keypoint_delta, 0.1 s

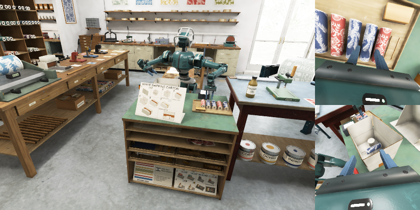R -31 547 1906, 75 50 -44, -51 1 -86, 70. L 519 699 1605, -4 97 -22, -98 1 20, 43. Base. Camera 786, 1 44 90, 100 -1 0

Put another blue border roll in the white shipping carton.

R500500500 L506501499500500499500500499 B500500500
